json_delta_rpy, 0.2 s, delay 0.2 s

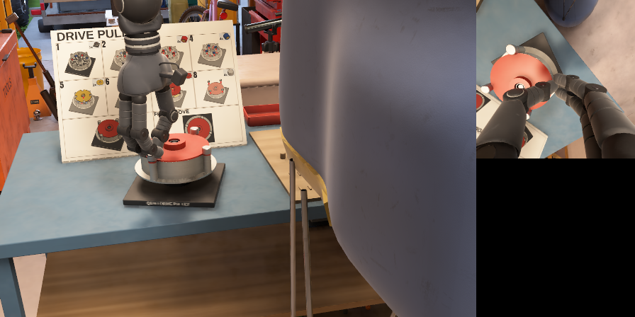R 540 278 120, 0 -1 -100, -61 79 -1, 0, tips 0 -7 175, 15 5 176, -15 11 179. Camera -428 410 534, 87 -26 -42, -30 -95 -2

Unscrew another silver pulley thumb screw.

{"arm": {"position": {"x": 2.1, "y": -1.0, "z": 0.2}, "rotation": {"roll": 0.0, "pitch": -0.2, "yaw": 21.3}}}
